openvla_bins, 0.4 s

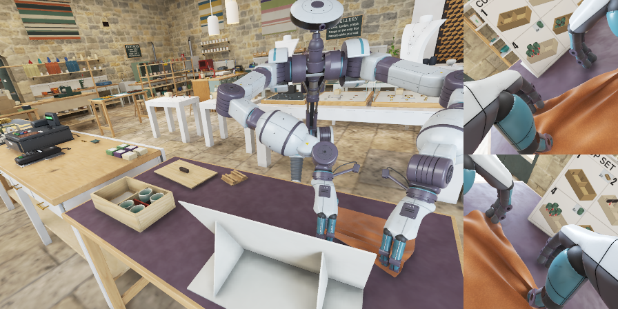R 306 253 759, 10 93 36, -39 37 -84, 56, tips 23 16 153, 30 92 154, 6 92 154. L 453 280 659, 8 92 37, 72 -31 62, 55, tips 21 -18 152, 30 -93 154, 6 -93 154. Base. Camera 1421, -11 -91 -39

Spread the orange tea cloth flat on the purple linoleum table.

116 131 117 144 129 123 123 127 131 129 128 128 128 128 128 128 121 132 113 139 132 118 90 131 113 127 128 134 127 128 130 127 128 128 128
